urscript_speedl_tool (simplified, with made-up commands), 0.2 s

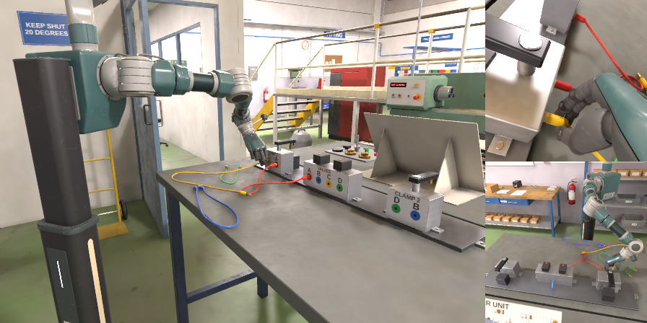R 80 363 1333, 18 97 16, 38 9 -92, 3, tips 15 36 124, 24 57 126, 8 53 125, -10 42 57, -22 42 51. Base. Camera 415, -1 26 97, 100 2 0

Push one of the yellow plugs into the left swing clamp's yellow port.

speedl(in_tool([0.016, 0.005, 0.006, 0.00, 0.00, 0.00]), a=5)
rq_move(255)
set_thumb([0.000, 0.000, 0.000])
set_index([0.000, 0.000, 0.000])
set_middle([0.000, 0.000, 0.000])
set_ring([0.000, 0.000, 0.000])
set_little([0.000, 0.000, 0.000])
set_base([0.000, 0.000, 0.00])
